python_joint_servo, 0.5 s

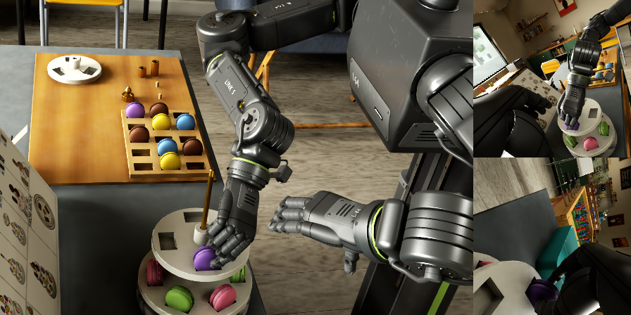R joints 74 -5 -92 93 40 -56 6, 426 242 147, 51 3 -86, -4 100 2, 12, tips 12 21 104, 13 55 106, 5 37 58, -8 34 51, -18 34 46. L joints -49 69 69 114 128 -80 -34, 336 376 298, -3 -36 -93, -66 71 -25, 81, tips 13 10 103, 18 -89 104, 3 -90 105, -11 -90 102, -24 -88 86. Torso joints 772. Base. Camera 616 906 804, -24 -79 -57, -97 19 14
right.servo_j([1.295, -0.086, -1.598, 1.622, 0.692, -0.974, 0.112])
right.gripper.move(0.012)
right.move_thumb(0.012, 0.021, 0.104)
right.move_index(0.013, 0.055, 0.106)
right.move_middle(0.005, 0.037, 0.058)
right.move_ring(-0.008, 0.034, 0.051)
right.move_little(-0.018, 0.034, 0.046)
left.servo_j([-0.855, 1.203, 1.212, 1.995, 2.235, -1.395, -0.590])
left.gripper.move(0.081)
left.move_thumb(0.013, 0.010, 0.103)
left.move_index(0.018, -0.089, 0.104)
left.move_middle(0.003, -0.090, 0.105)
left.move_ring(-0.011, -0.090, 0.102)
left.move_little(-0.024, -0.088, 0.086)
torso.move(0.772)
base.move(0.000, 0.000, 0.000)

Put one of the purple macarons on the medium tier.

right.servo_j([1.295, -0.089, -1.601, 1.622, 0.683, -0.977, 0.115])
right.move_thumb(0.012, 0.020, 0.104)
right.move_little(-0.018, 0.034, 0.047)
